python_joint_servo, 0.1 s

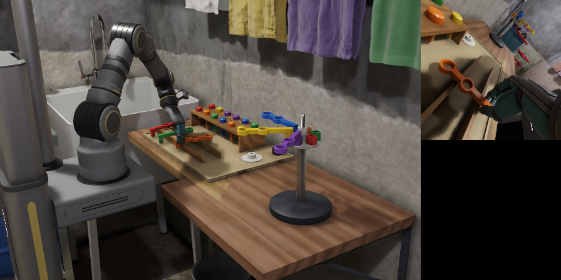R joints -33 35 9 97 -28 81 153, 385 172 50, 0 0 -100, -16 -99 0, 7, tips 13 30 104, 18 50 105, 3 50 105. Torso joints 502. Base. Camera -320 -1281 632, 46 82 -34, 86 -51 -3
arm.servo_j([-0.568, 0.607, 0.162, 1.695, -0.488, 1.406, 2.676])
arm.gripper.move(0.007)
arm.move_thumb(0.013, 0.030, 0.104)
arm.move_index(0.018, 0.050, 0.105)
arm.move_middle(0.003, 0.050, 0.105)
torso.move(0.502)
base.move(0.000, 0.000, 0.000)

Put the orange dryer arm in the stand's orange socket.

arm.servo_j([-0.546, 0.512, 0.158, 1.710, -0.489, 1.463, 2.604])
arm.gripper.move(0.000)
arm.move_thumb(0.014, 0.041, 0.099)
arm.move_index(0.017, 0.040, 0.102)
arm.move_middle(0.003, 0.046, 0.103)
